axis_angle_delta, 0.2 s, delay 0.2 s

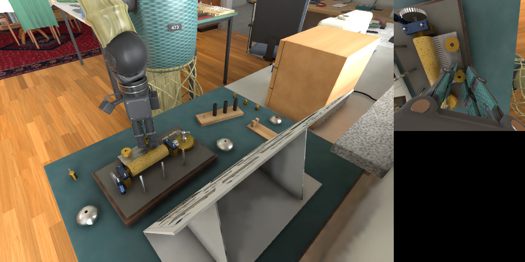R 623 -281 78, 1 1 -100, -97 24 0, 22. Base. Camera 1069 -358 470, -67 35 -65, 47 88 -1

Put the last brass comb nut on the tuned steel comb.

position: 0.0 0.0 -0.2; rotation: 0.01 0.01 -1.00 47.9; gripper: 1.4
base: 0.0 0.0 0.0
